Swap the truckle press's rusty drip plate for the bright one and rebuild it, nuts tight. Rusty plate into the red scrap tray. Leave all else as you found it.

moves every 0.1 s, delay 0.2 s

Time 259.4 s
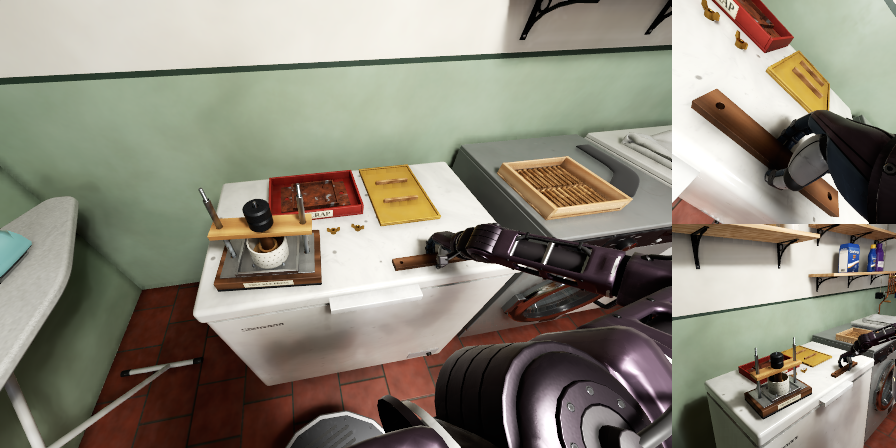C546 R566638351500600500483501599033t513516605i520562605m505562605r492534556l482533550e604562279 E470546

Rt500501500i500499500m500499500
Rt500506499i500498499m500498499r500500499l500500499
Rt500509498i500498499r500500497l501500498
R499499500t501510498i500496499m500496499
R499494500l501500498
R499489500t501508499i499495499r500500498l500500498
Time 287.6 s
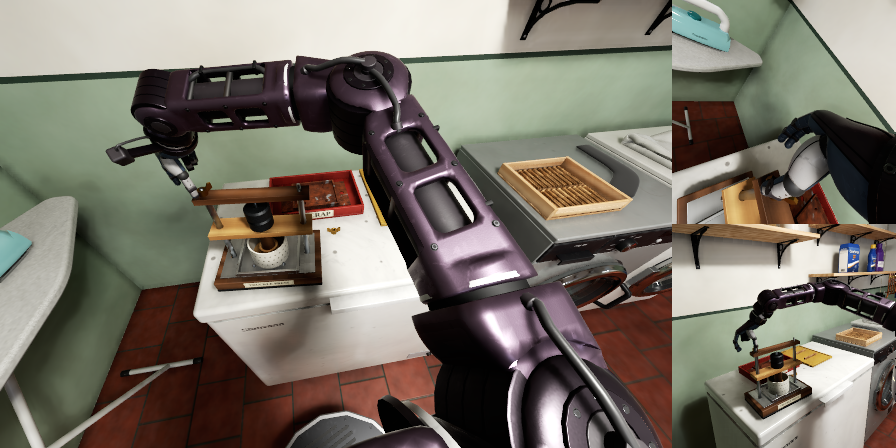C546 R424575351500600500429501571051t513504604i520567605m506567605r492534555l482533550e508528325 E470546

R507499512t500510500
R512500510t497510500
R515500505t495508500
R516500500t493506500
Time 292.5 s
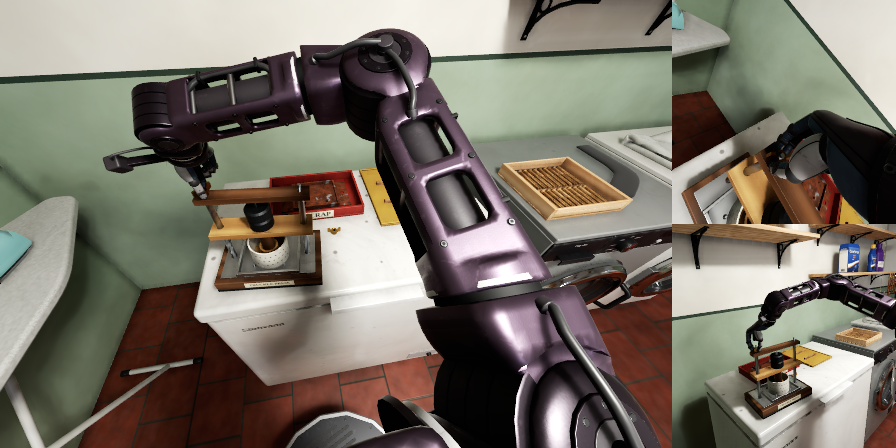C546 R433576346500600500453500588013t512527605i521551606m506553605r492534556l482533551e512523324 E470546

R499499498500520500500l501500498e482488489
R498499497500528500500t505533482i496485494m496481490r500500498e474483483
R499499497500530500500t507537478i496483493m495479489r500500498l500500498e471483480
R500500498500530499500t508533482i497486494m495480489r500500498l500500498e471486479
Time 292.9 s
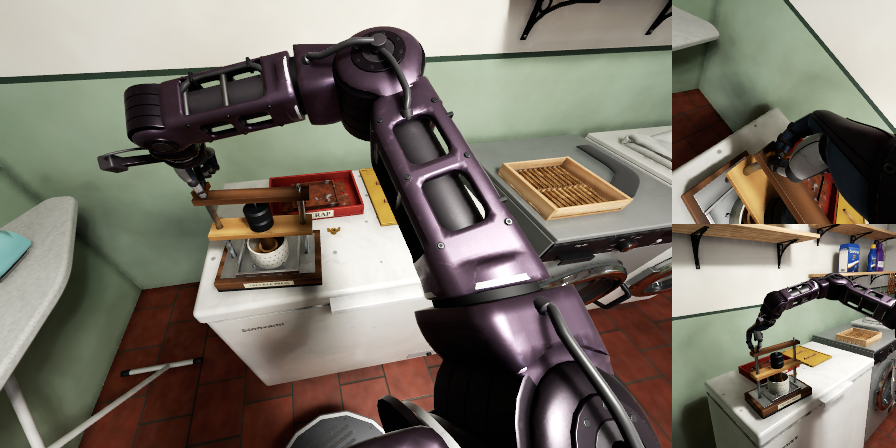C546 R433576346500600500465500594009t512529604i521550604m509552605r492534553l483533548e509521322 E470546

R501500499500530499500t510536479i497485493m496478488r500500498l500500498e469488477
R501499499500530500500t511538475i496485492m496475485r500500498l500500498e469493478
R502499499500530500500t512539475i496485493r500500498e471498479
R502499499500521500500i495488494r500500498l500501498
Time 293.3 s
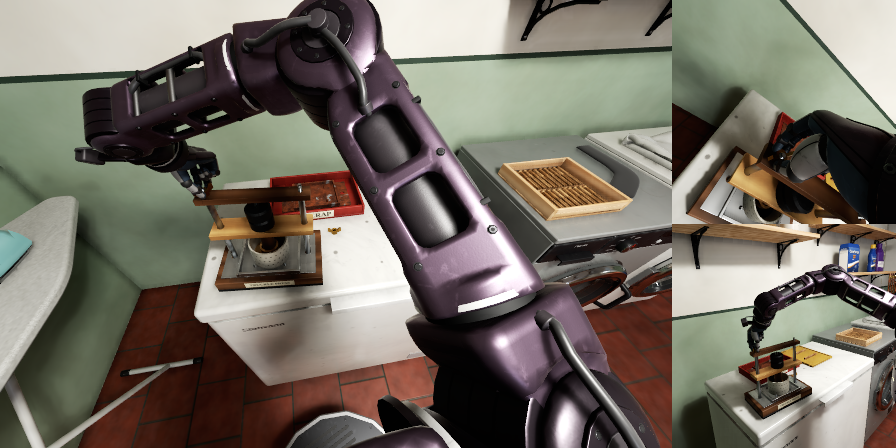C546 R433576346501600500505500600007t509530604i521547604m507553606r492534551l482533546e498515314 E470546

Rt513538475i494494497m497473484r500501498
R503499499500503500500
Rt516537475i498492496m498471482l500501499
hold
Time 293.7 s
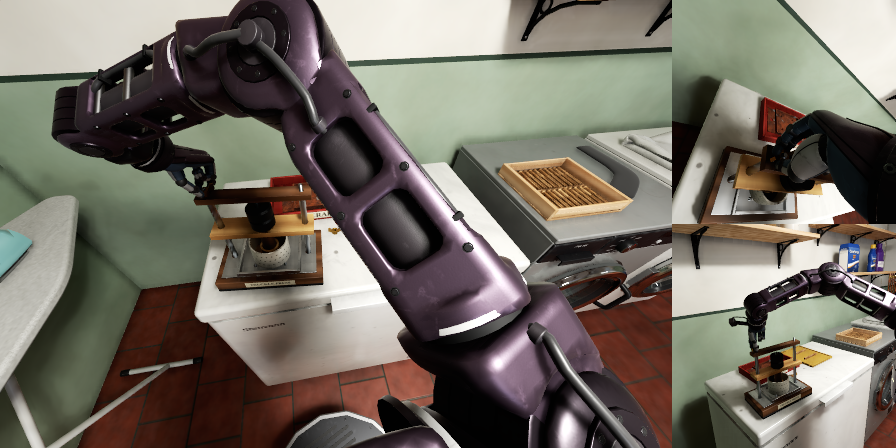C546 R433576346500600500533500594004t506532603i519543602m505555606r492534548l482534544e491515308 E470546

Rt508524488i499495498m500481491
Rt501504499i499499500m499496499
Rt499498500i499502500m499501500l500499501
Rt499496500i500504500m499503500
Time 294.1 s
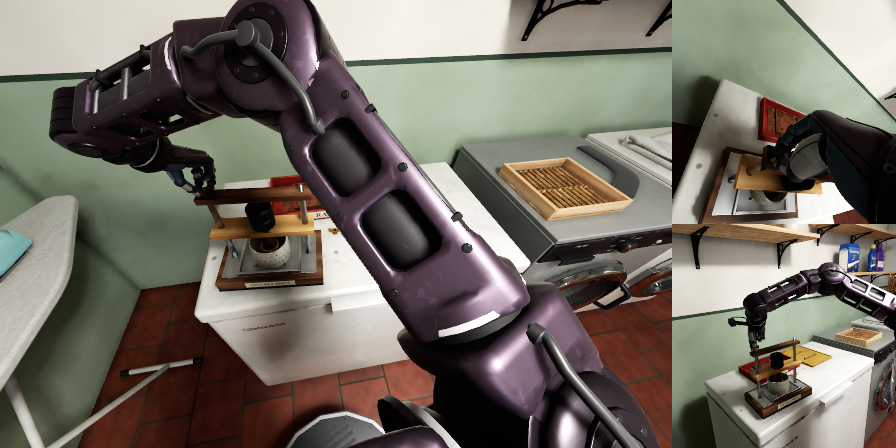C546 R433576346500600500533500594004t510532603i520543602m506555606r492535548l482535543e490515308 E470546

Rt500491499i500508500m499507499r500500501
Rt502479500i501523502m499517499r500498502l501499502
Rt503480501i501526502m500517498r500499505l501499504
Rt503488501i499522500m501510499
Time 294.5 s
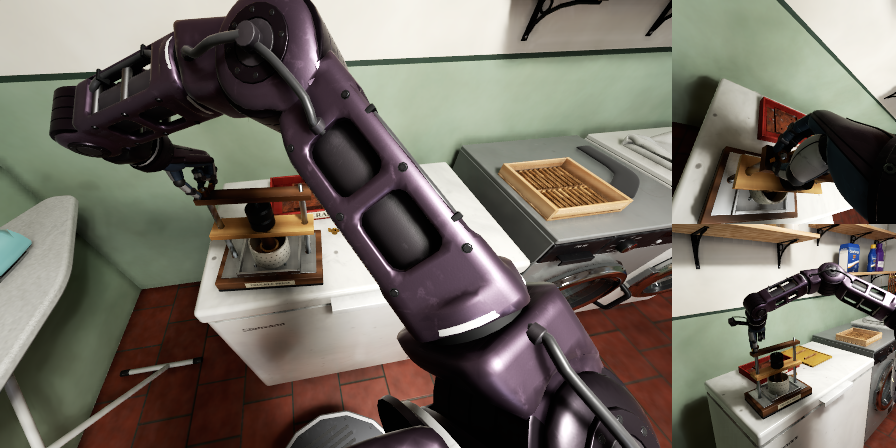C546 R433576346500600500534500594017t509526603i520550603m505561606r492534548l482534544e490515308 E470546

Ri499505500m501498499r500500503
Rt501501500i499497500m501494500r500500502l500500501
R499498499500497500500i500494501l500500502
R500492498500492500500r500500502
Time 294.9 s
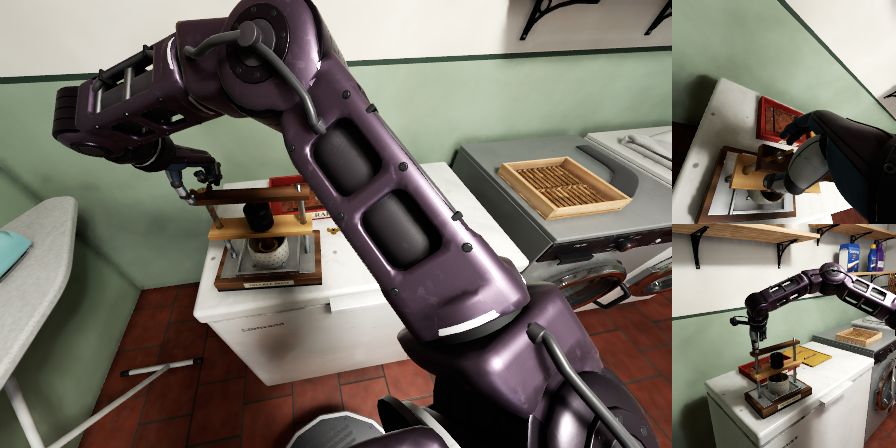C546 R433576346500600500534500594049t512510604i520572605m505571605r492533553l482533548e490515308 E470546

R501486498500486500500
R501482498500482500500l500500501
R501480500500483500500t500505500i500495500m500496500r499501501
R502476502500489500500
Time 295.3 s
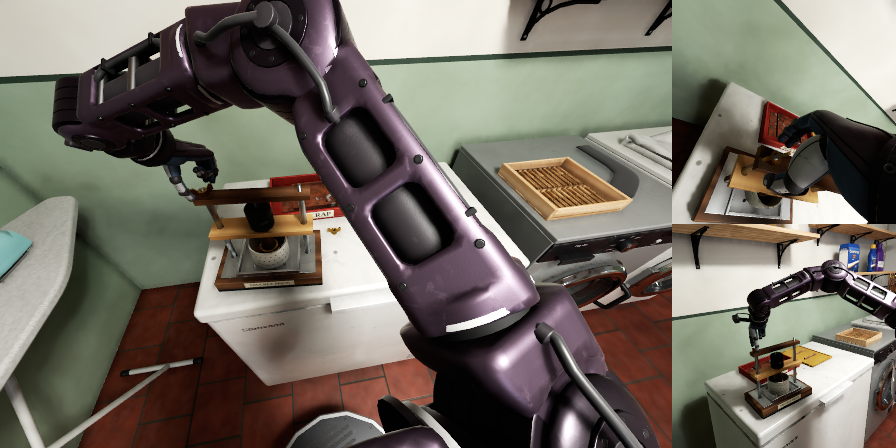C546 R433572346501600500521500598044t513511604i520568605m506568605r492533555l482533549e492513309 E470546

R507476508i500495500m500495501
R515484518t500504501i500495500m500496501
R524497527500501500500t500503500m500496500
R532511534500502500500t500507499i500496499m500496499e523504515
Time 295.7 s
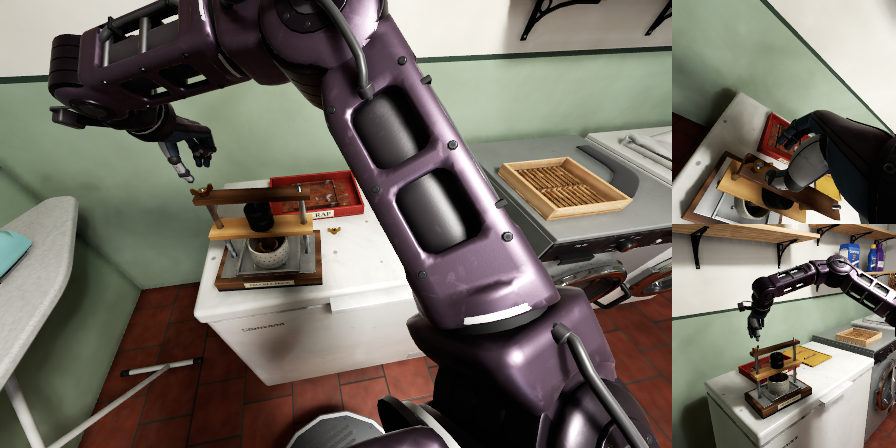C546 R435564349501600500508500600035t513516604i520563605m506564605r491534555l482533550e498509310 E470546

R536521534500503500500t500502500i500499500m500498500
R537526532500503500500t501509498i500495499m500495499r500500499l500500499
R537527528500503500500t500498500i500501500m500500501r501500500l500501500
R538528526501503500500m500501500l501500500
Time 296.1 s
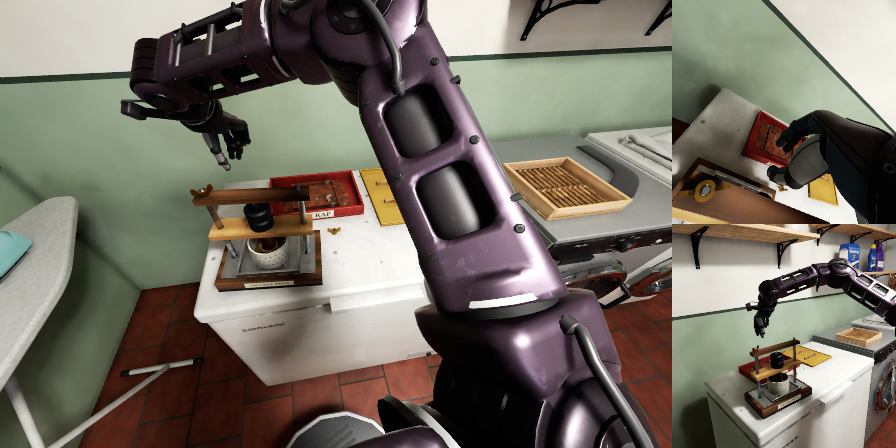C546 R448569362500600499511501599026t513520604i520559605m506560605r491534555l482533550e507510316 E470546

R539530524t499495501r500500501l500500501
R540531523501502500500e531520516
R541531521500503500500e534526516
R541531519e534526514
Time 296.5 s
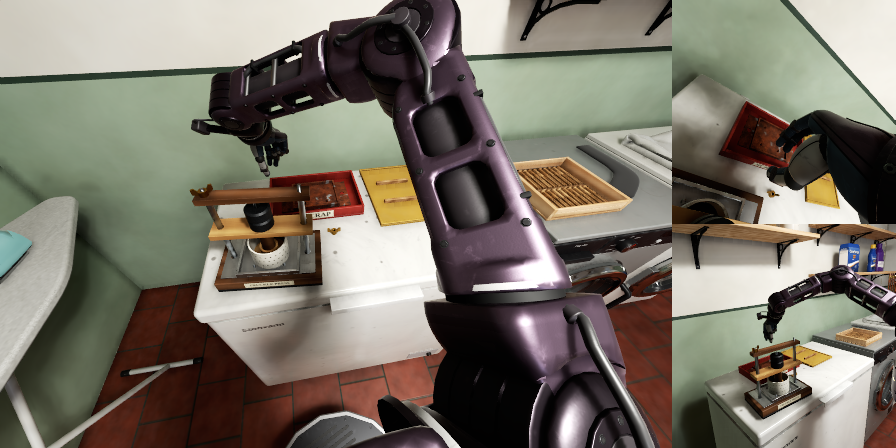C546 R463581373500600500514500599028t513519604i520559605m506560605r492534556l482533550e518516322 E470546

R541531516500502500500e535527511
R542531513501502500500e535527509
R543532511501502499500e537529506
R543533508500502499500e536531504
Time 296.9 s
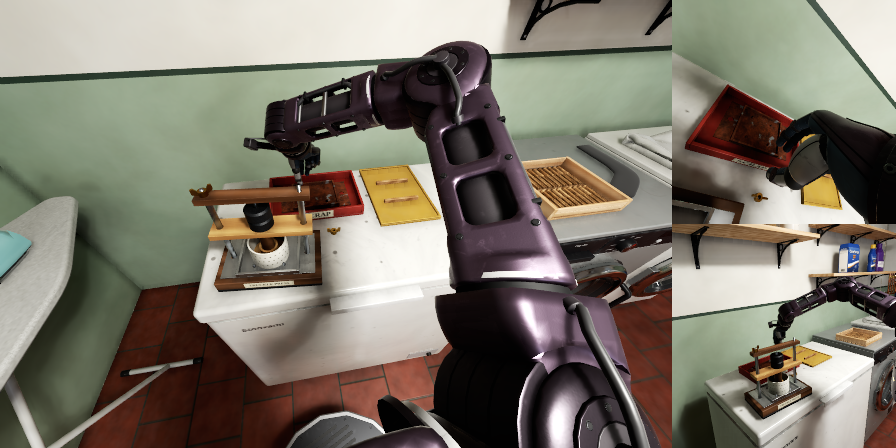C546 R480593381500600499517501598029t512518604i520559605m506560605r492534556l482533550e532526328 E470546

R541536503500502500500e533531502
R537539497500502500500e530527499
R526541490500502500500e523526498
R509541483e511528500
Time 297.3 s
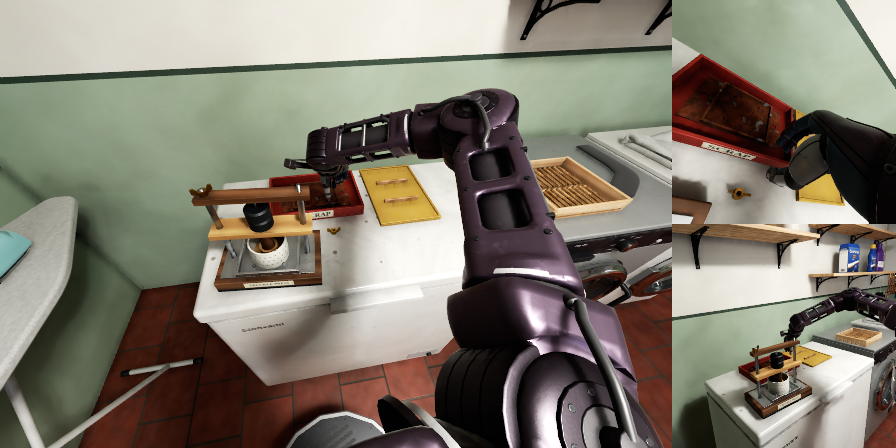C546 R498610384501600500520500598029t512518604i520559605m506560605r492534556l482533550e549540329 E470546

R495536480501501500500e499523502
R488526482e491513503
R488517487500501500500
R492507493
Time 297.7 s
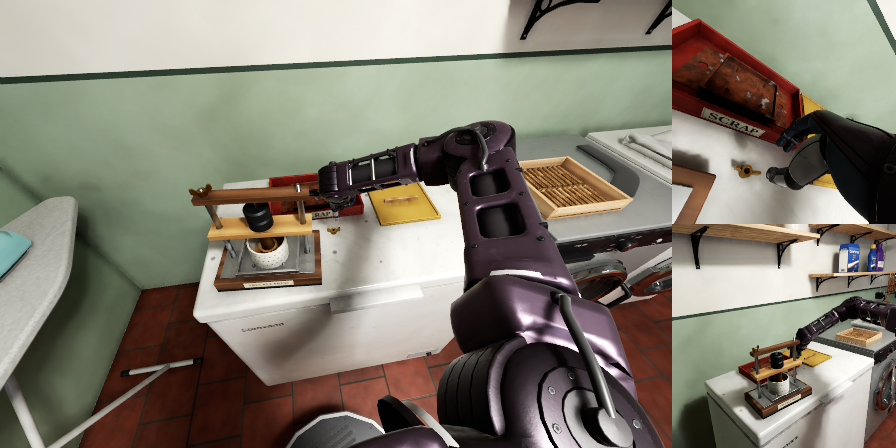C546 R500623378501600500522500598029t512518604i520559605m506560605r492534556l482533550e551548330 E470546

hold
hold
hold
hold
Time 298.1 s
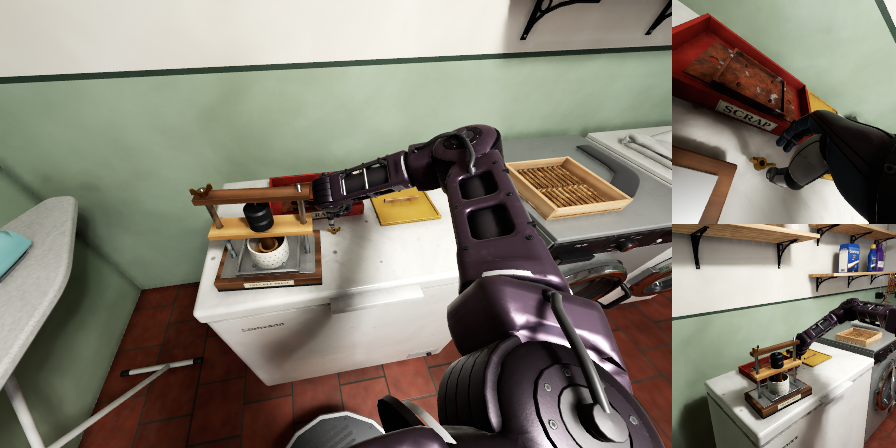C546 R497626376501600500523500597029t512518604i520559605m506560605r492534556l482533550e548550331 E470546

R499508499
R499517499
R499523499500501500500
R499521500
R499517500
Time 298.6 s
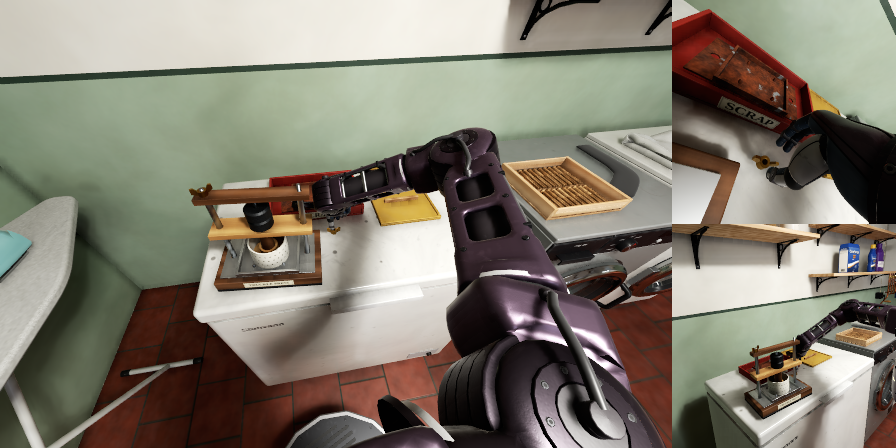C546 R497630376501600500522500597029t512518604i520559605m506560605r492534556l482533550e547552331 E470546

R500514499501500500500
R500509498
Rt500505500i500496500m500495500
hold
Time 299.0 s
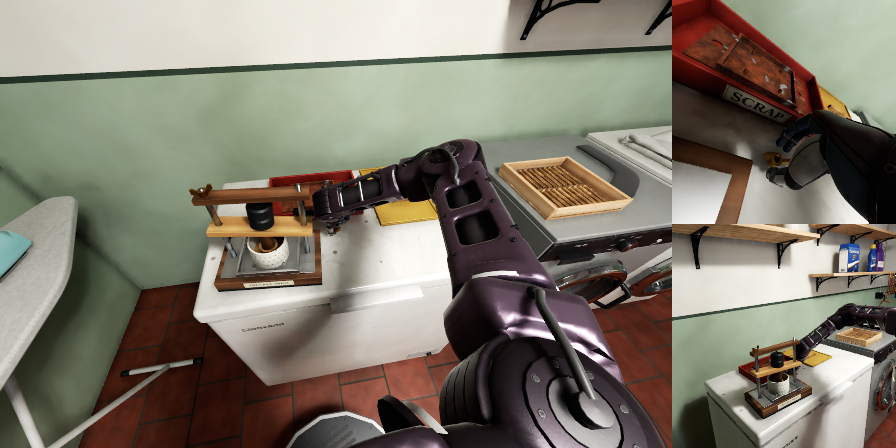C546 R497636377499600498524502597029t512518604i520559605m506560605r492534556l482533550e545556331 E470546

Rt500505500m500495500
Rt500504500i500496500m500495500
Rt500504500i500496500m500495500
Rt500504500m500495500
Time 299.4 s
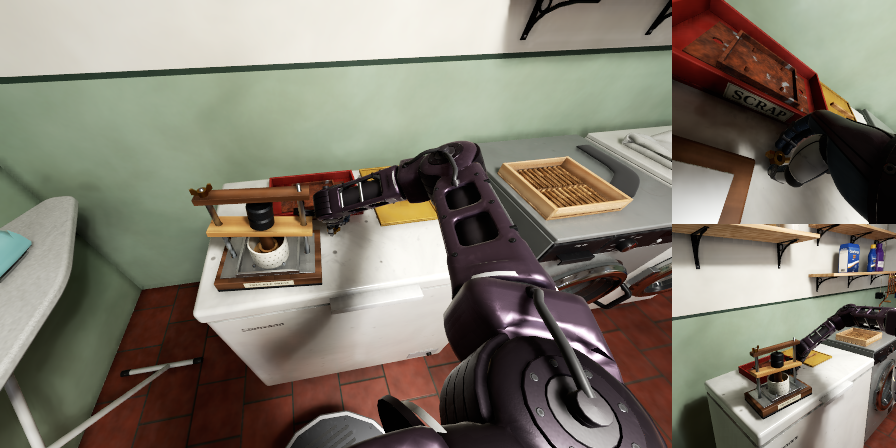C546 R497637377498600497525503597020t513523604i520556605m506555605r492534556l482533550e545556331 E470546

Rt500504500i500496500m500495500
Rt500499500i500496501m500500499
Ri500496500m500501499
Ri500495500
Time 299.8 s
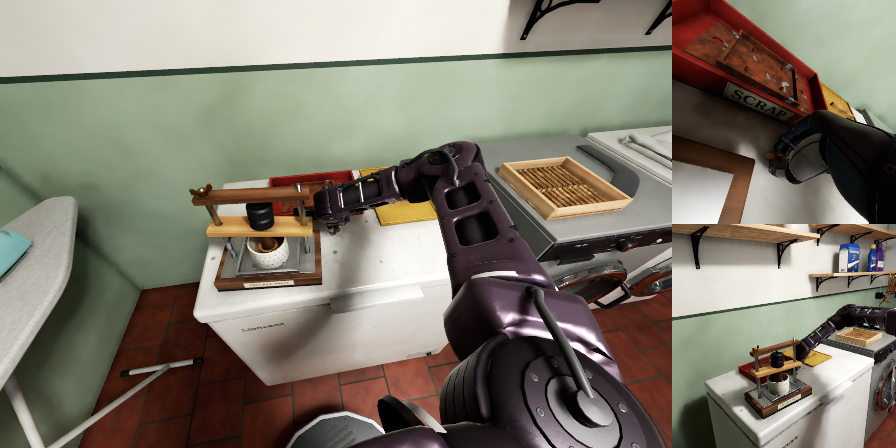C546 R497637377498600497525503597013t513525605i520552605m506551606r492534556l482533550e545557331 E470546

Ri500494500
Rt500503499i500499499
Rt501508498i499498498m499498499r500500499l501500499
Rt501512497i499498498m499496499r500500497l501500498
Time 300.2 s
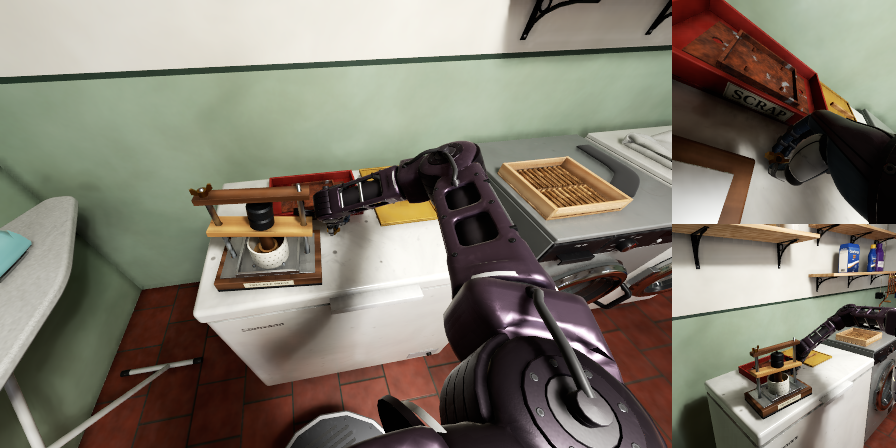C546 R497637377498600497525503597014t513524605i520547606m506552605r492534556l482533550e545557331 E470546

R501501498i499496499
R501496498t501508498i499495499m500496499l501500498
R501491498i499494498r500500498l501500498
R500485498r500500498e503491500
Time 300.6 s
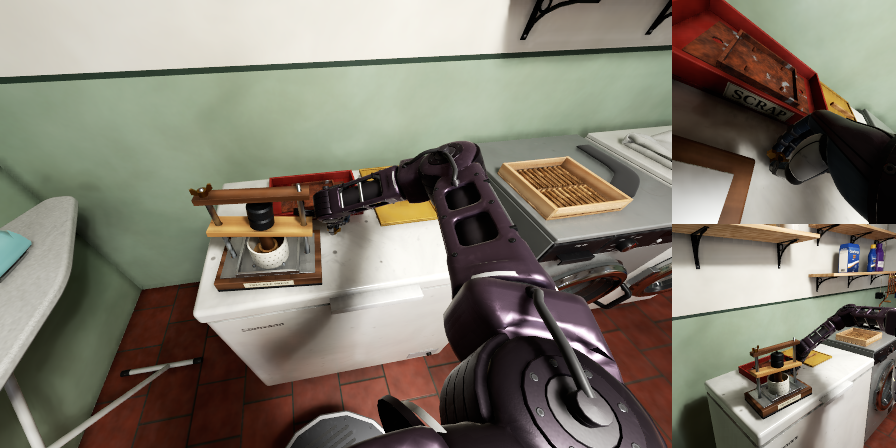C546 R497637377498600497525503597010t513527604i520548605m505552605r492534554l482533549e545556331 E470546

R499483498t500506498i499496498r500500498l500500498e502488500
R499488498t500505499i499497499m500497499r500500498l500500498e501491500
R500495499r500500498e501499500
Rm500498499r500501498l500501499e501502500
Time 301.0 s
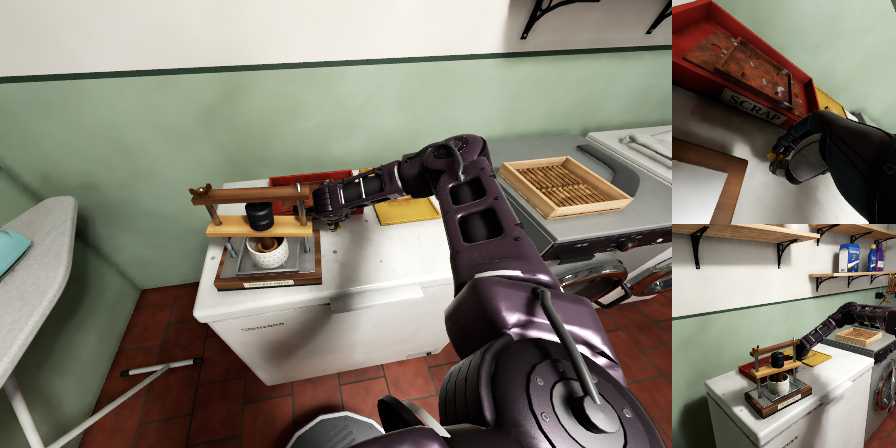C546 R497632376500600499524501597010t513527604i520547605m505551605r492534552l483533547e546553331 E470546

hold
hold
hold
R503490506500496500500
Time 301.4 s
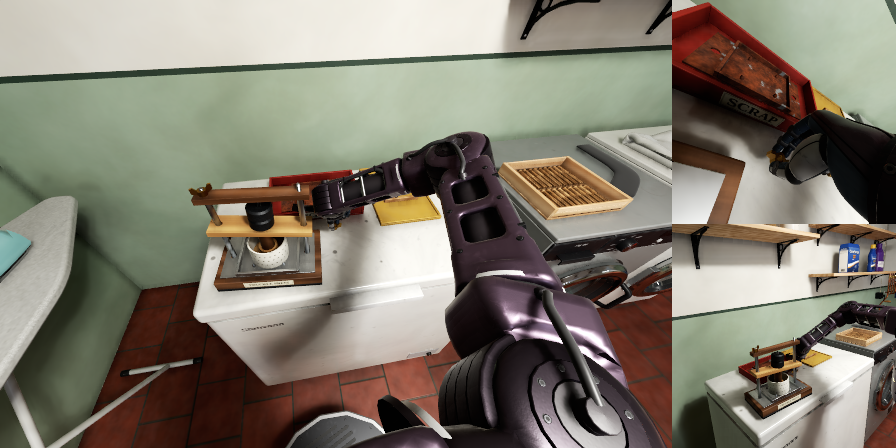C546 R497631376500600500524500597011t512526604i520548605m505552605r492534549l482534545e546553331 E470546

R506479513500491500500
R509465521500487500500
R509456524500484500500
R506449524501482500500e516476494
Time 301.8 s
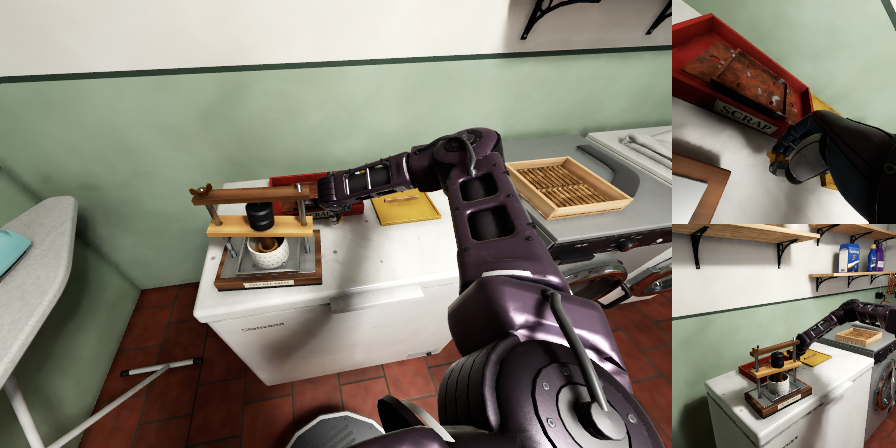C546 R499626380500600500516500599011t512526604i520548605m505552605r492535549l482534545e549551330 E470546

R503445521501482500500
R497443514500482500500
R492442508500482500500
R488442500500483499500
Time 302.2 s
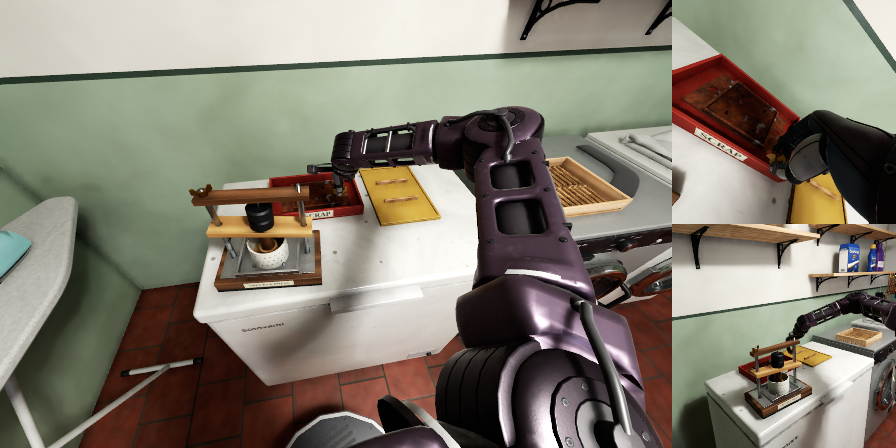C546 R501606390500600500492500600011t512526604i520548605m505552605r492535549l482534545e555543328 E470546

R485443493500483499500e501479495
R480447485500483500500e500479495
R478449478500483500500e501480494
R477457468500484500500e502482494
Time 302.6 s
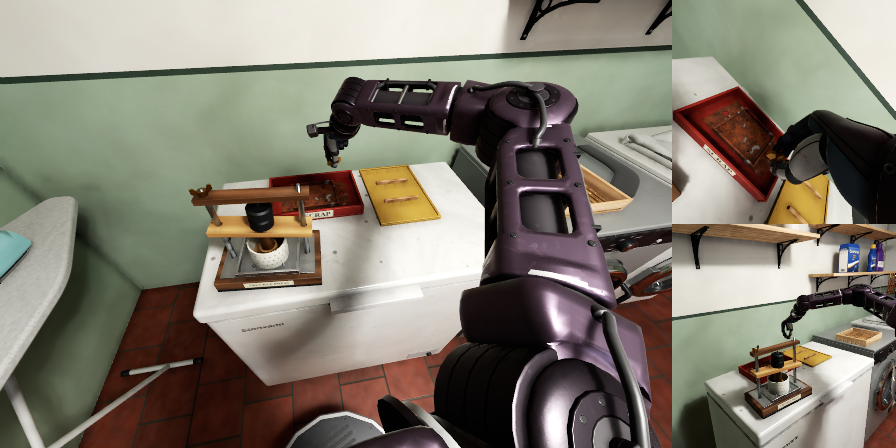C546 R496583389501600500468500595011t512526604i520548605m505552605r492535549l482534545e557535326 E470546

R476465460500485500500
R477476452500485500500t501506498m500497498r500501499l500501499
R480486447500485500500t501507498i499496498m500496498
R484498445500486500500t501508498
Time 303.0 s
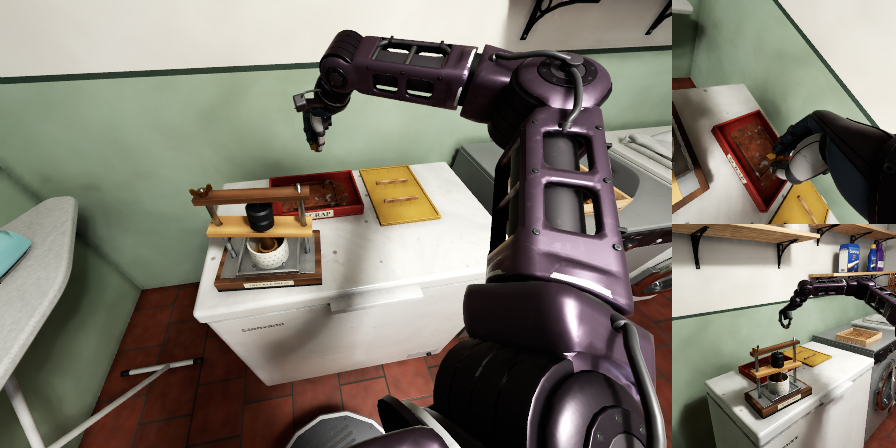C546 R487567376500600500448500586011t512526604i520548605m505552605r492535549l482534545e558527324 E470546

R488506446500487500500r500501499l500500499
R491510456499489500500
R494509469499493500500r499501499
R497506483499496500500
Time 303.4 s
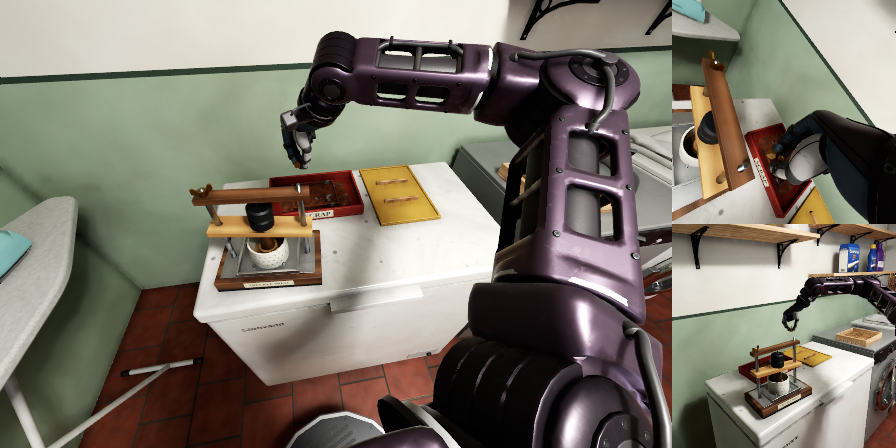C546 R481567356500600502433499574010t513527604i519547605m505551604r492536548l482535544e562526322 E470546

Rt500505498i500497499m500497499
Rr500499500
Rr500499501l500500501
Rt500505499
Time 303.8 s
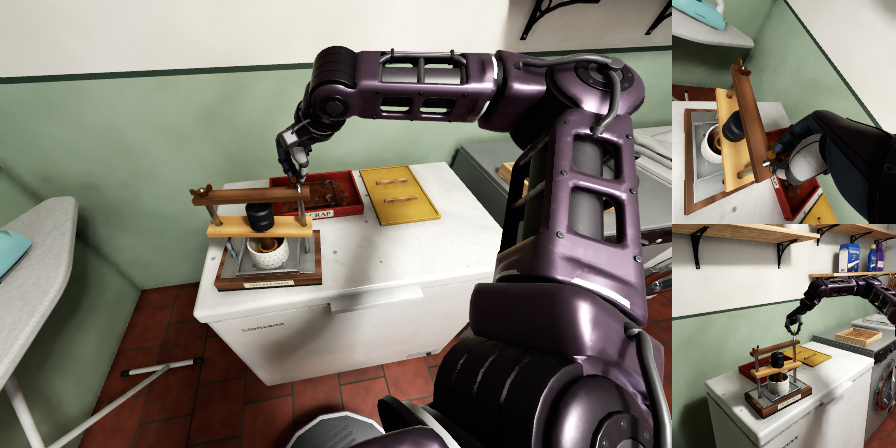C546 R480569350500600501429500570011t512526604i520547605m505551604r491536548l482535543e563527321 E470546

hold
hold
R498503500500501500500e499496499
R498507501e497500501
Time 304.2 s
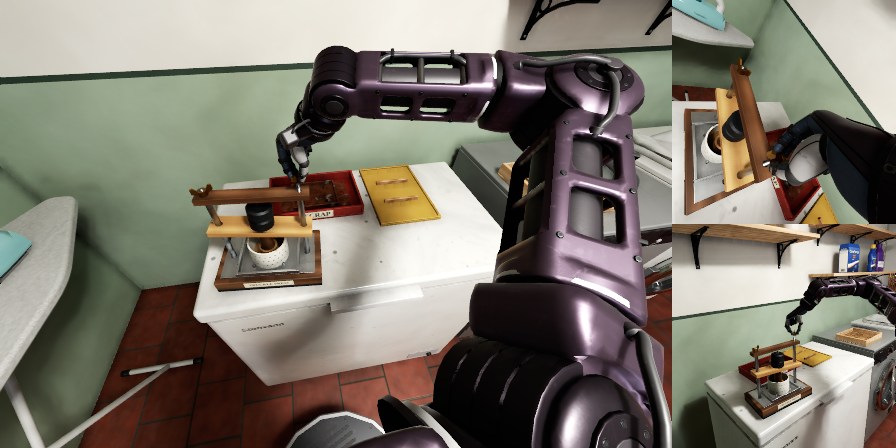C546 R480569350500600500429500571011t512526604i520547605m505551604r491535549l481535544e563527321 E470546

R498509500500501500500e499502501
R499508499
R500505499
hold
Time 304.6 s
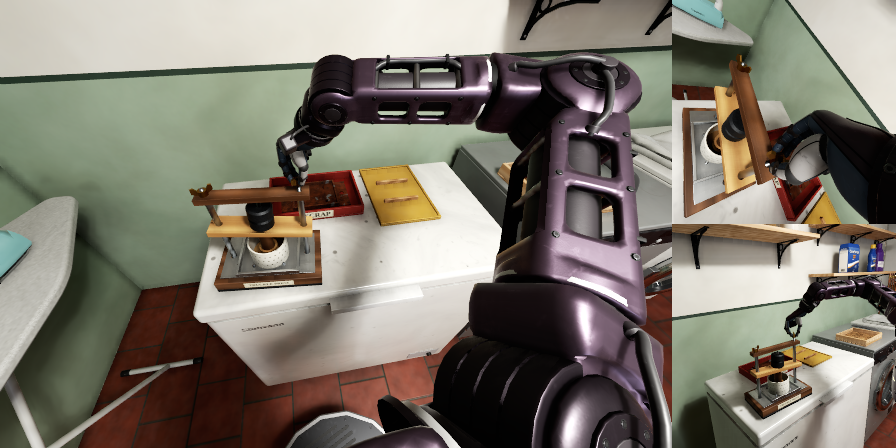C546 R480572350500600500430500571011t512526604i520547605m505551604r491535549l481535544e563527321 E470546

R499500499
hold
hold
hold
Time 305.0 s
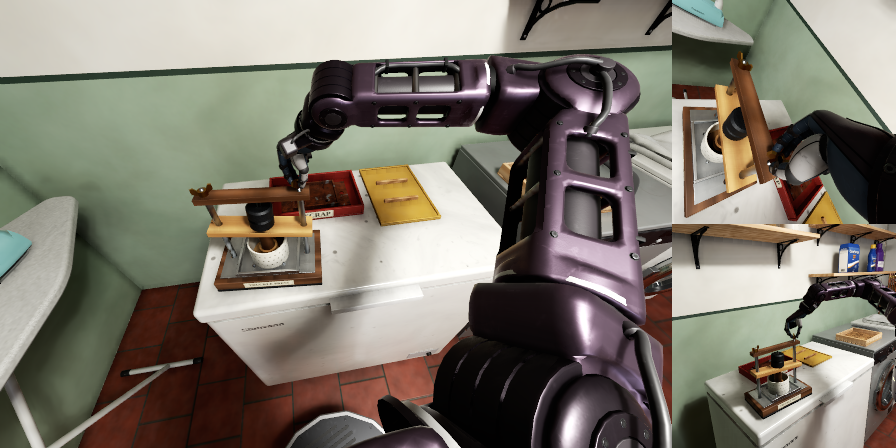C546 R480572350500600500430500571011t512526604i520547605m505551604r491535549l481535544e563527322 E470546

R500503499t502513496i499494498m499494497r500500501
R500506499t502514496
R500506499t500505499i499498499m500498499r501500500
Rt499498500i500501500m501502500r500500499
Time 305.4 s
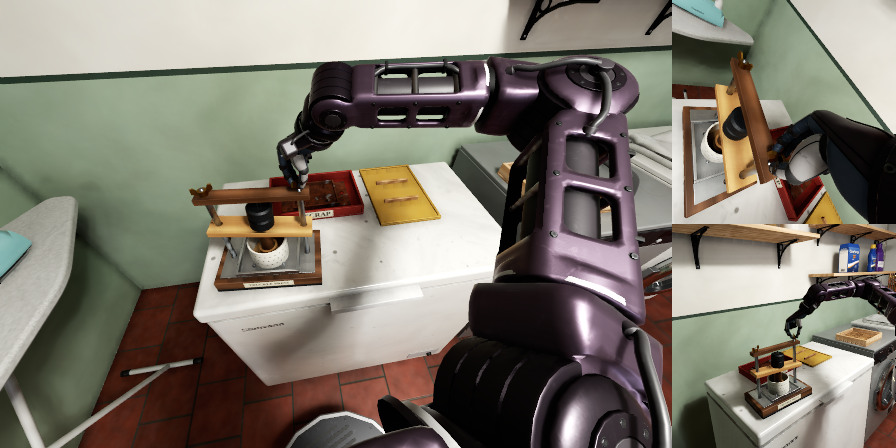C546 R480573350500600500430500571010t513527604i520547605m505551604r491535549l481535544e563527322 E470546

Rt499495500i500504500m501504501
Rt499494500i500505500m500506500
Rt500488500i501516500m500511501r500500502l500499502
Rt500492500i500514500r500500503l500499503
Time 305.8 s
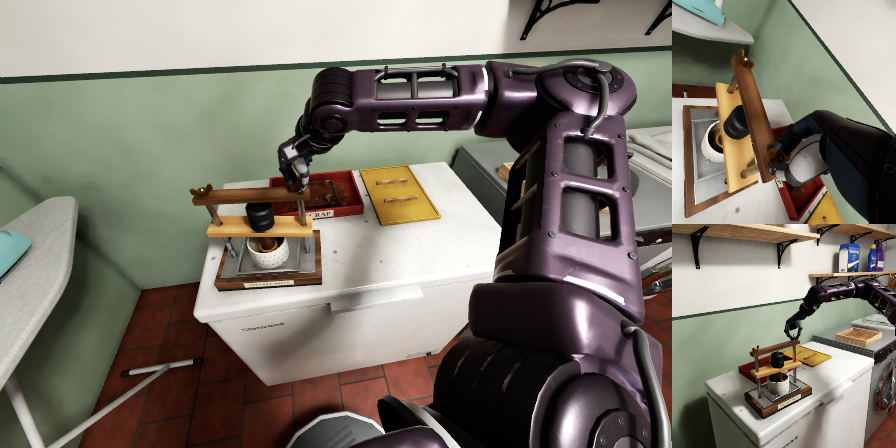C546 R480574350500600500430500571015t513524604i520550605m506553604r491535549l481535544e563528322 E470546

Rt500495500i500509500m500506501r500499503l500500503
hold
Rr500500502l501500501
R498499499t500496500i499504500m500504500r500500502l501500501
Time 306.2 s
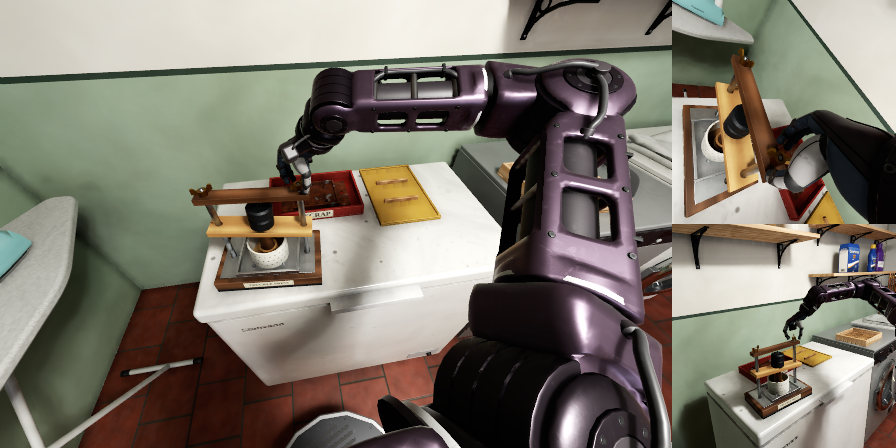C546 R480574350500600500430500571035t512515604i520563605m505563605r491534552l481534547e563528322 E470546

R496498503
R493498506m500504500r500500502l500500501
R490499503
R487500497
R485499496r500499501
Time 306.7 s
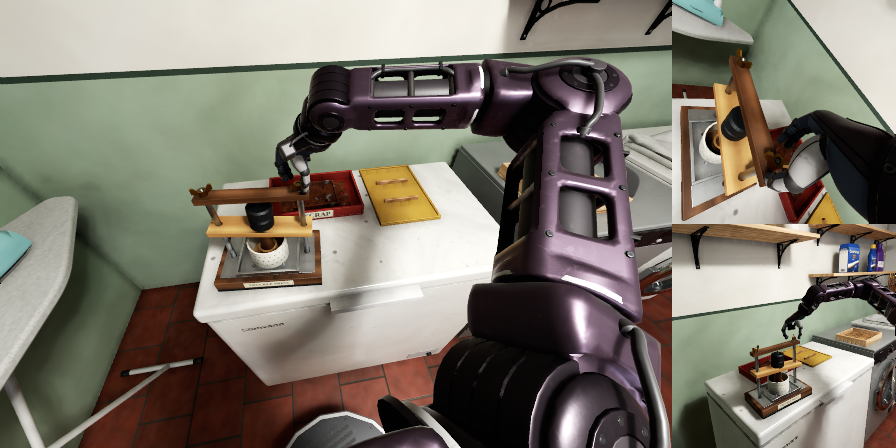C546 R479574352500600500430500571042t512512604i520567605m506567605r491535554l482534548e561528322 E470546

R485499500
R487500505
R489500510
R493500513t502504500
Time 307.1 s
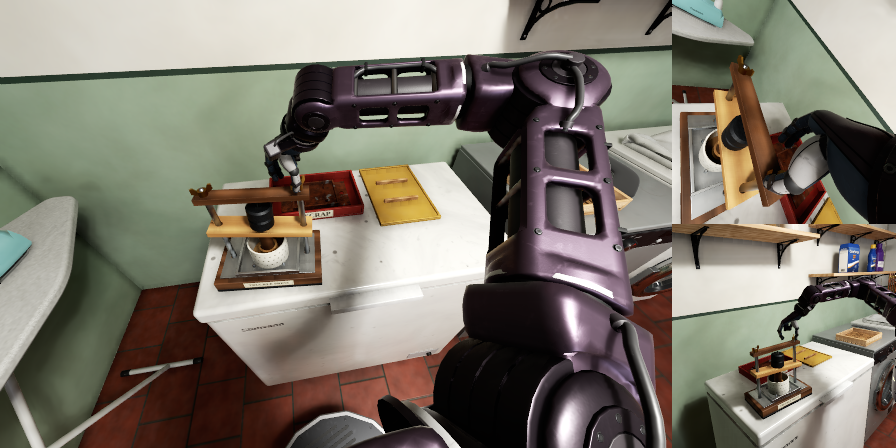C546 R473574352500600500430500571046t511509604i520567605m505568605r491534555l482534549e556527324 E470546

R497500514t502506500
R503500514t501507500
R509500512t499508500
R513500508t497507500e510500497
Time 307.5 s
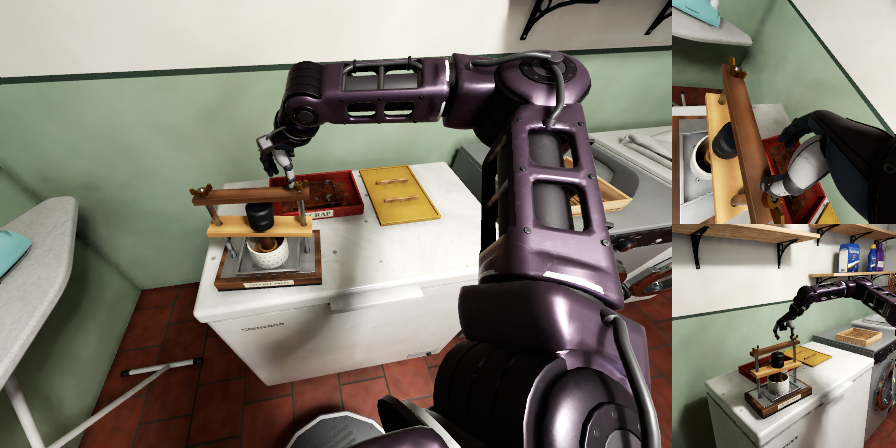C546 R471574356500600500430500571048t515507604i520567605m505568605r491534555l482534549e553527325 E470546

R515500504t496505500
R515500499t494503500
R515500494t493501500
R512500489t492498500
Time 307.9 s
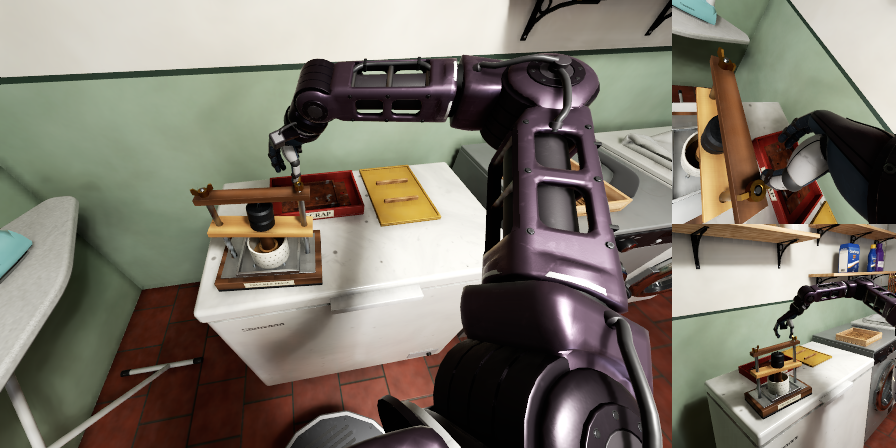C546 R475574360500600500430500572041t517514605i520567605m505568605r491534555l482534549e556528325 E470546

R509501486t493495500
R503501484t494492500
R497500483t498491500
R490499485t500491500
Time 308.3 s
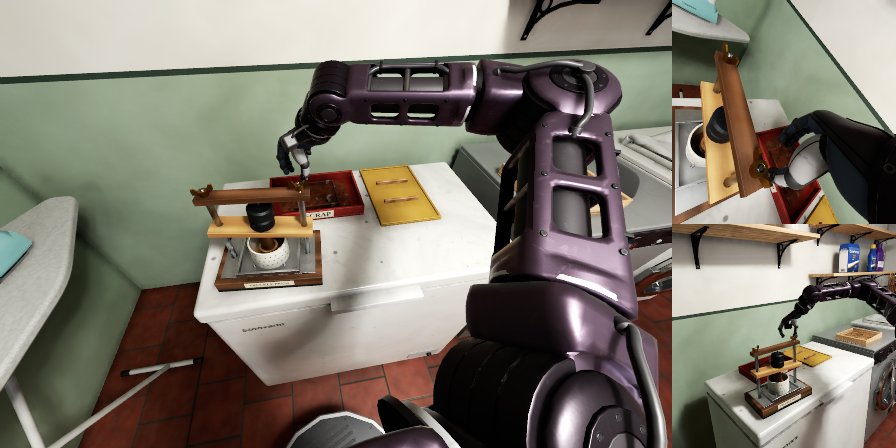C546 R479574357500600500430500572036t510519604i520567605m505568605r491534555l482534549e561529323 E470546

R487499488t503493500
R485500494t505494500
R485500499t506497500
R485500505t507500501
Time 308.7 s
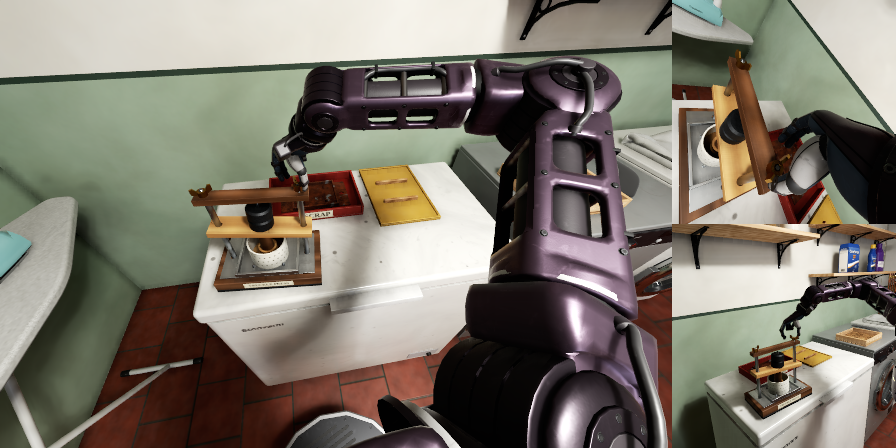C546 R476574352500600500430500571045t506510604i520567605m505568605r491534555l482534549e559528323 E470546

R487499508t508503501
R492499512t507505501
R497499514t506508501
R503500515t503510500
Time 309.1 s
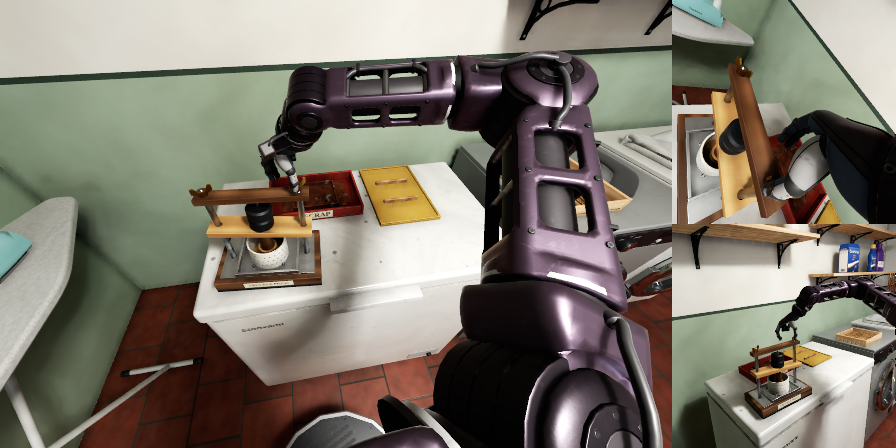C546 R471575353500600500430500571052t511503604i520567605m505568605r491534555l482534549e554527325 E470546

R507500513t500511500
R512501509t497510500e509501497
R514500505t495508500
R515500499t494505499
